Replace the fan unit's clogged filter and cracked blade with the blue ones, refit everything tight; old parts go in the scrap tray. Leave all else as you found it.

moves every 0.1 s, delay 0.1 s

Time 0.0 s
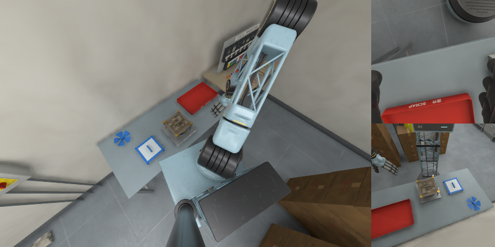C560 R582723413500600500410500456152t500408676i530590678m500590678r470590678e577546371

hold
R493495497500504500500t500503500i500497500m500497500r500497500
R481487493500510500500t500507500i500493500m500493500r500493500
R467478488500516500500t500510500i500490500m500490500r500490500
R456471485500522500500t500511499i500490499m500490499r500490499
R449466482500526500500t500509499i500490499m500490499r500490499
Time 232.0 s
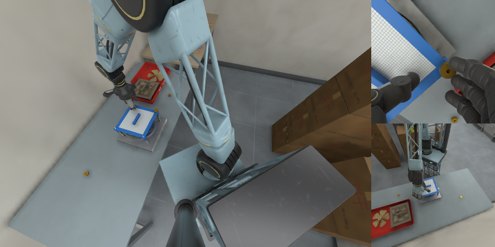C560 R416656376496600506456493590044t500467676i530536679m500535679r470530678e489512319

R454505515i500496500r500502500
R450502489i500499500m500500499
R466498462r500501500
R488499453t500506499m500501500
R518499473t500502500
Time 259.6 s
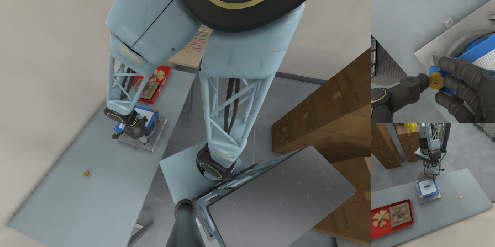C560 R440659320497600505445494583019t500483673i530515675m500526678r470514675e512501294

R499500501500540500500t500515494m500480494r500497499
R499500501500541500500i500498500
R498500501500539500500
R499500501500530500500
R498500501500521500500
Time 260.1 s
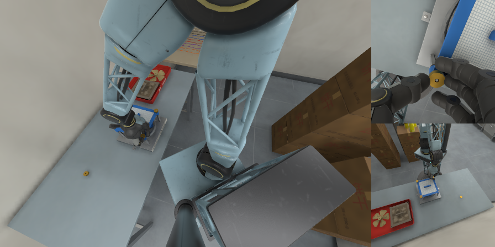C560 R440658320500600506507494600020t500483673i530511674m500527679r470509674e510501294

R497500502500516500500i500499500m500479493
R497500502500515500500
R497500502500515501500
R497501502500515501500
R498501502500515500500t500516494i500499500m500479493r500499500
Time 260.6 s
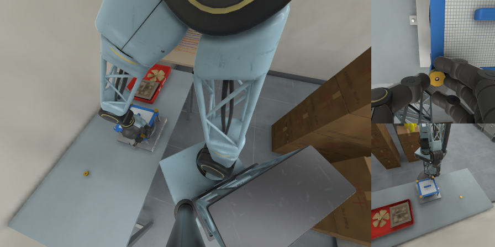C560 R439658320502600505538494592019t500484673i530510674m500526679r470509674e509501294

R499501502500515500500
R500501502500515500500t500515494m500478493
R500500502500515500500
R500501501500515500500
R500500500500497500500
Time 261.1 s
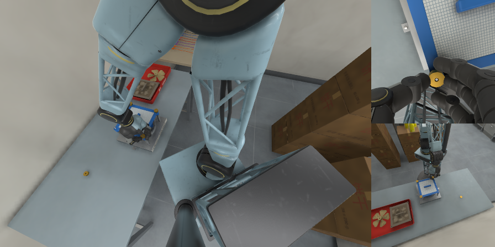C560 R439658320503600505560495580019t500484674i530509674m500526679r470508674e508501294

R501500500
Rt500515494i500499500m500476492r500499500
hold
hold
Rt500511496m500483495
Rt500503499m500495499
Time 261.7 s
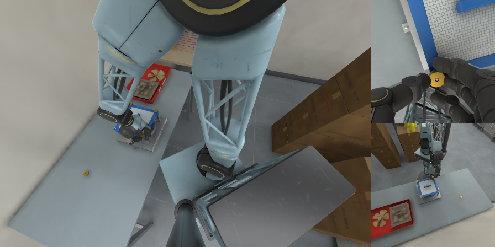C560 R439658320503600505558495581020t500484674i530508674m500527680r470507674e509501294

Rt500499500i500501500m500501500r500501500
Ri500502500r500502500
hold
Rt500499499i500502500m500501499r500502500
Rt500497499i500504500m500503499r500504500
Rt500491501i500512502m500506499r500512502
Rt500484501i500517503m500507499r500517503
R500499500t500484502i500519503m500508499r500519503
Rt500485501i500517502m500509499r500518502
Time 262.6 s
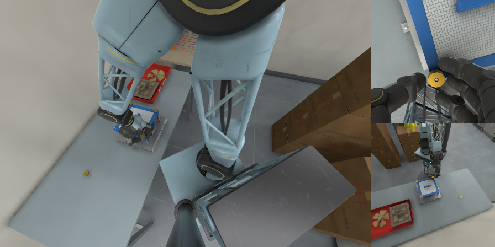C560 R439658320503600505558495581034t500475674i530519676m500533679r470518675e508501294

Rt500490501i500513501m500507500r500514502
Rm500504500r500509501
R499494500t500498500i500503500m500499500r500503500
R498480499500498500500t500498500i500503500m500499500r500502500
R488471494499496500500t500498500i500502500
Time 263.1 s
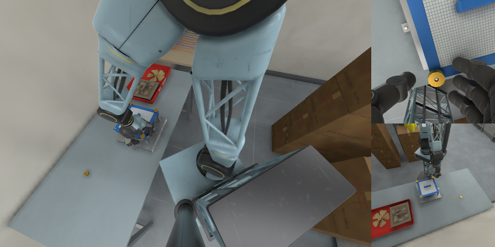C560 R439657320503600505558495581057t500461676i530537678m500541678r470537678e509501294

R469473484499493500500m500499500r500502500
R450484476499491500500
R439494470499490500500
R438499468499490500500
R437500468499489501500
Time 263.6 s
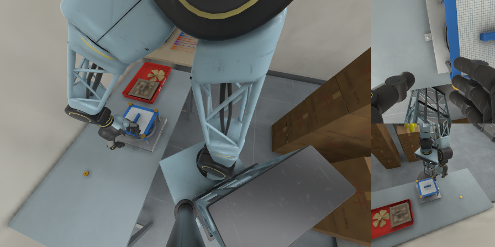C560 R421647311502600504548495588057t500459676i530539678m500540678r470539678e505502293

R436501468499489501500
R436501468499489501500
R436501469499489501500
R437501469499489501500
R437503468499490501500
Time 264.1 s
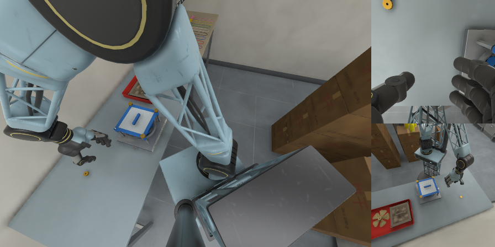C560 R389647295502600503530496595057t500459676i530539678m500540678r470539678e481510296

R437508469499490502500
R442519471498489502500
R451536476498489501500
R462551481499490501500
R473561488499490501500
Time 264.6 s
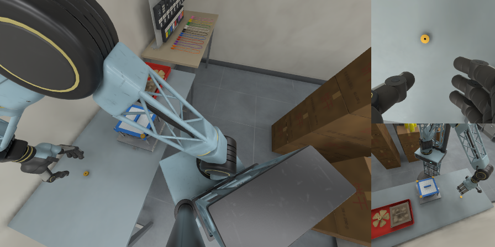C560 R359654280501600501512498599057t500459676i530539678m500540678r470539678e456525295

R485560493499490502500e467532505
R494555498499491502500e474527507
R498546500499494502500e481522505
R500536500499496501500e486517503
R501524501e491511502
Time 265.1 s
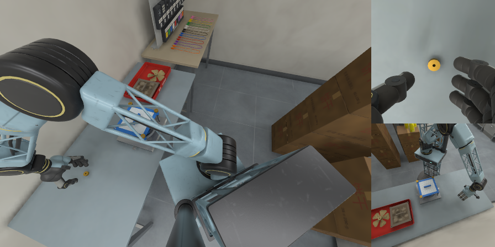C560 R351683276501600500496500600057t500459676i530539678m500540678r470539678e439542296

hold
hold
hold
hold
R499507500t500501500i500499500m500499500r500499500
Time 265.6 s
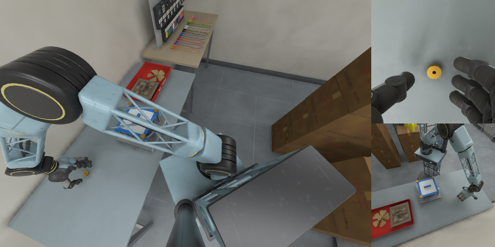C560 R351689276500600500494500600057t500459676i530539678m500540678r470539678e436545296

R499513499t500505500i500496500m500495500r500495500
R499516499t500508500i500492500m500492500r500492500
R499513500t500511500i500489500m500489500r500489500
R500509500t500512500i500488500m500488500r500489500
R501507500t500512500i500489500m500488500r500488500
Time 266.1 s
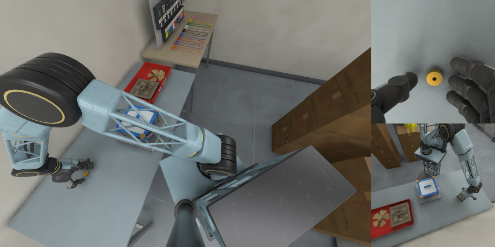C560 R351694276500600500494500600044t500466676i530532678m500533678r470532678e434548296

Rt500512500i500489500m500488500r500488500
Rt500503500i500499500m500498500r500499500
Rt500507498i500497499m500496499r500498499
Rt500512495i500496498m500493497r500497498
Rt500512495i500494498m500492497r500495498
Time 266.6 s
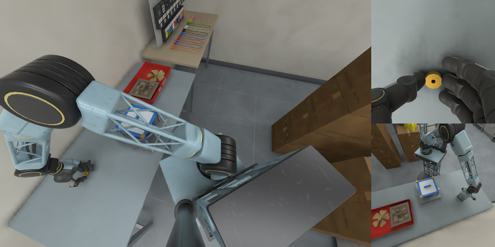C560 R351695276500600500494500600024t500476676i530521678m500523678r470521678e433548296

Rt500512495i500494498m500490497r500494498
R500501500t500511496m500489497r500496499
Rt500510497i500498500
Rm500488497
R500494500500499500500
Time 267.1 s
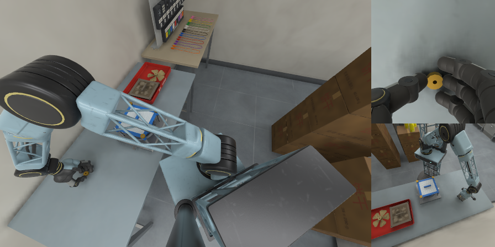C560 R351695276500600500494500600021t500480674i530515675m500524678r470515675e433548296

R500480500501497500500
R501463500501494500500t500507498r500500501
R501448500501492500500t500502499i500502501m500488497r500502501
R502440502501490500500t500501500i500503501m500489497r500503501e526472507
R504435506501489500500t500503499i500502501r500502501
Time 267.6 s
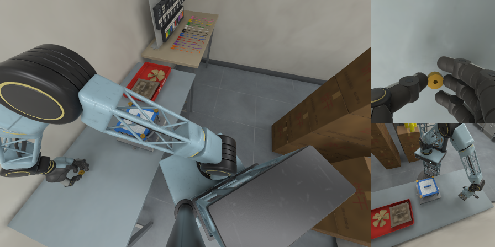C560 R351683276500600501487499599022t500480675i530515676m500525679r470515676e439542296

R509435512501488500500t500507498m500490497
R514437518501488500500t500509497i500499500m500490497r500499500
R522447528502488500500t500510497i500498499m500489497r500498499
R530459538502489500500t500511496i500497499m500488496r500497499
R537473547501489500500t500511496m500487496
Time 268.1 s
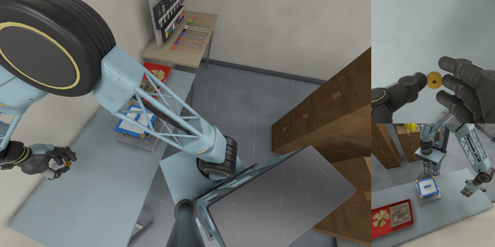C560 R356652283498600504467496594022t500479675i530516677m500524679r470516677e456526300

R540487551501488500500t500511496i500497499m500485495r500497499
R541496553501488500500
R541500553502488500500
R541499553502489500500
R540499551501489500500e532488514
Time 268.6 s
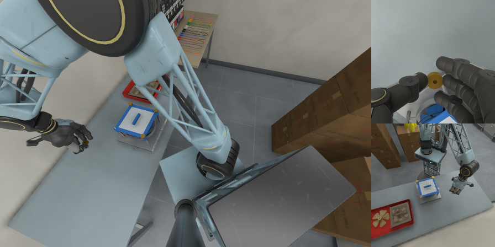C560 R376645308496600505448493585021t500480675i530513675m500524679r470513675e477514308

R536500546501490500500e529490513
R531500540501492500500
R525500531501493500500
R520500524501495500500t500508498i500501501r500501501
R513500517501497500500t500504499i500503501m500488496r500503501
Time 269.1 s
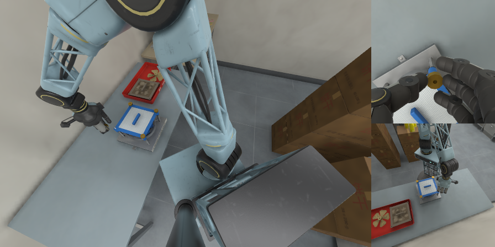C560 R393645330494600506435491576021t500480675i530512675m500524679r470513675e491509313

R506499508t500502500i500504502m500489497r500504502
Rt500503499i500503501r500503501
R500500500500500499500
R500500500t500505498
hold
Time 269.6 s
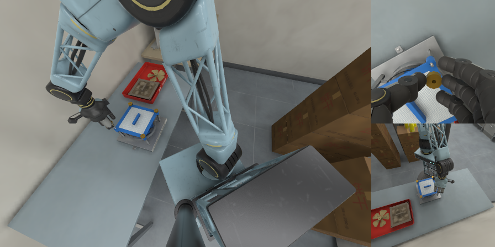C560 R396645334494600507433491574022t500478676i530516677m500523679r470516677e493509313

hold
hold
R499509500499500499500
R497517499498500498500
R497521499498500498500
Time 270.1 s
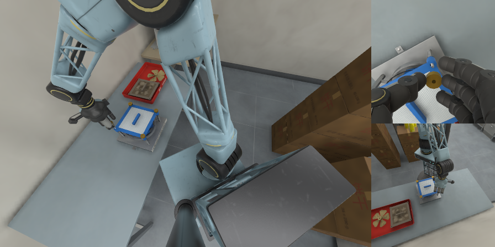C560 R396647334495600506433493574022t500478676i530516677m500523679r470517677e492509314

R497517499498500499500
R500510499
R500504500
hold
hold
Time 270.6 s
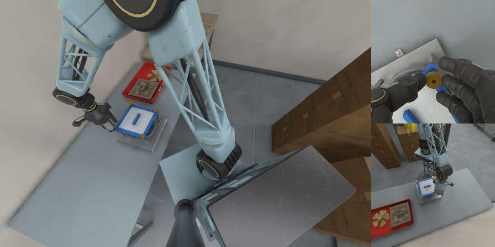C560 R395653334497600503433495574022t500478676i530516677m500523679r470517677e487512318

hold
R500501500
R500502500
R500504501
R500505501
R501505500
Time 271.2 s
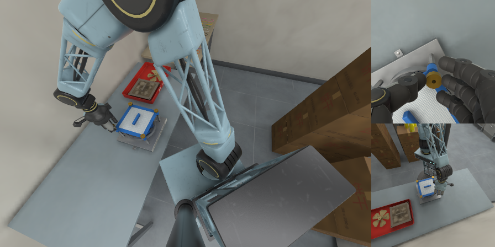C560 R395654334497600503433495574022t500478676i530516677m500523679r470517677e487512318

R500505500
R500505500
R500506501t500506498
R501507501t500505499
R500506500
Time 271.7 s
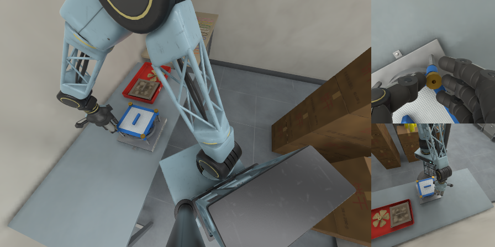C560 R395657334497600503433495574022t500478676i530516677m500523679r470517677e485513319

R500504499
Rt500506498
R500500500t500507498i500499500m500490497r500499500
Rt500508498
Rm500489497
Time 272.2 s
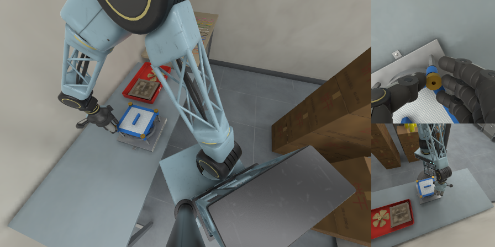C560 R395658334497600504433495574021t500478676i530516677m500522678r470516677e484514319

Ri500499500r500498500
Rt500508497
hold
Rt500505498m500492498
Rt500501500m500498500r500501500
Rt500499500i500501500m500501500
Rr500502500
Rt500499500i500502500m500501500r500502500
Rt500499500i500502500m500501500r500502500
R497500497t500496500i500504500m500503500r500504500
R485498485t500492500i500509501m500506500r500509501
R477497474t500490500i500512501m500508500r500512501
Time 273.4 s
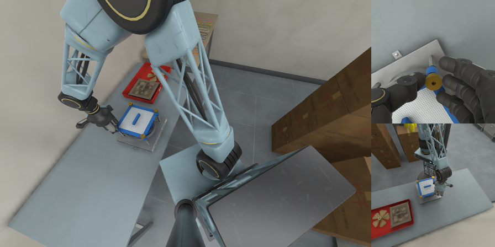C560 R395658334497600503433495574026t500476676i530517677m500525679r470517677e484514319

R488498469t500493500i500511501m500505500r500510501
R508499477m500502499r500507500
R528498501m500499499r500503500
R539499524500500500500
R547501539r500487498
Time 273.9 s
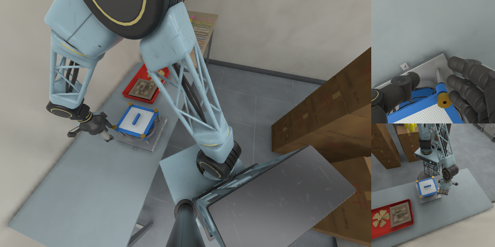C560 R393657324496600504432494573041t500467676i530530678m500531678r470542680e484513315

R539501539r500485497
R507504534m500489499r500495499
R472505524i500494499r500499500
R451505498i500496500m500499500r500502501
R457501471i500499500
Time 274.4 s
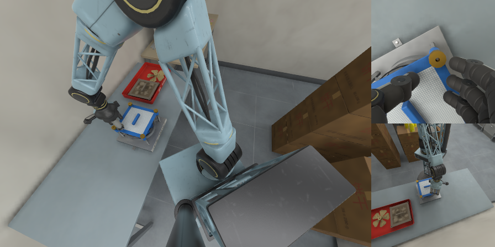C560 R399657340496600504432494573040t500467676i530531678m500530678r470529678e488512319

R481498451t500503499
R504499454t500505499
R527499484
R539498518
R547501538r500487498
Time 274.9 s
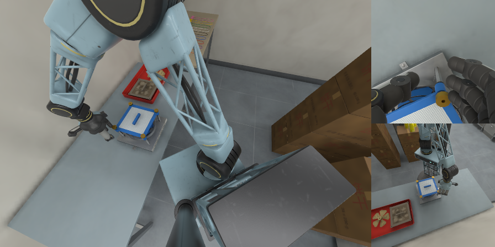C560 R393657325496600504432494573040t500467676i530530678m500530678r470542680e483513315

R539501538r500486497e525493510
R506504533m500491499r500496499
R472505524r500501500
R451505498i500497500m500499500
R457500471i500499500
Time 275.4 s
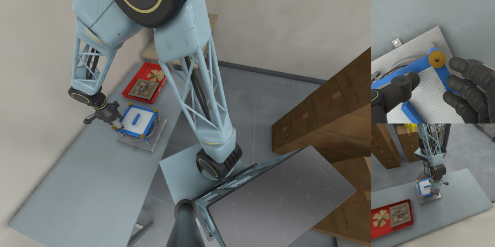C560 R399657340496600504432494573040t500467676i530531678m500530678r470529678e488512320

R481497452t500503499
R505499454t500505499
R528500483t500502500
R539498517500500501500
R546501538r500487498
